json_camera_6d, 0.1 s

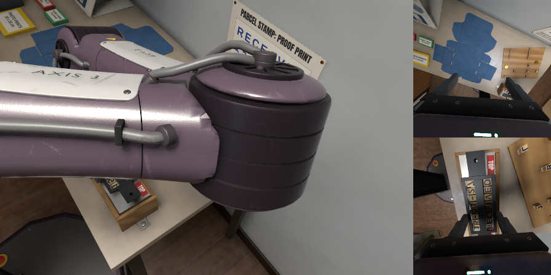R -198 64 603, -8 60 79, 78 -45 43, 65. L -244 -461 628, -9 61 79, 82 50 -29, 110. Base. Camera 635, 8 -60 -79
{"right": {"position": [-0.198, 0.064, 0.603], "rotation": [-0.616, -0.658, 0.433, 0.783, -0.453, 0.427], "gripper": 0.065}, "left": {"position": [-0.244, -0.461, 0.628], "rotation": [0.572, -0.620, 0.538, 0.816, 0.500, -0.291], "gripper": 0.110}, "base": [0.000, 0.000, 0.000]}

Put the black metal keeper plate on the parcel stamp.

{"right": {"position": [-0.198, 0.063, 0.603], "rotation": [-0.609, -0.662, 0.436, 0.788, -0.447, 0.423], "gripper": 0.056}, "left": {"position": [-0.244, -0.461, 0.628], "rotation": [0.572, -0.620, 0.538, 0.816, 0.500, -0.291], "gripper": 0.110}, "base": [0.000, 0.000, 0.000]}
